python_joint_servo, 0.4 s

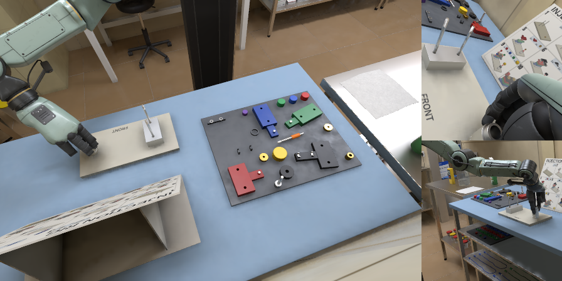R joints 29 48 38 37 -90 -97, 690 -204 67, 0 0 -100, 41 91 1, 28, tips 19 31 149, 31 78 150, 8 77 151, -13 48 80. Torso joints 751. Base. Camera 936 246 600, -51 -14 -85, -20 98 -4
arm.servo_j([0.513, 0.829, 0.662, 0.649, -1.563, -1.696])
arm.gripper.move(0.028)
arm.move_thumb(0.019, 0.031, 0.149)
arm.move_index(0.031, 0.078, 0.150)
arm.move_middle(0.008, 0.077, 0.151)
arm.move_ring(-0.013, 0.048, 0.080)
torso.move(0.751)
base.move(0.000, 0.000, 0.000)

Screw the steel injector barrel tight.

arm.servo_j([0.518, 0.750, 0.816, 0.651, -1.548, -1.553])
arm.gripper.move(0.009)
arm.move_thumb(0.022, 0.050, 0.144)
arm.move_index(0.030, 0.070, 0.147)
arm.move_middle(0.008, 0.068, 0.147)
arm.move_ring(-0.013, 0.048, 0.073)
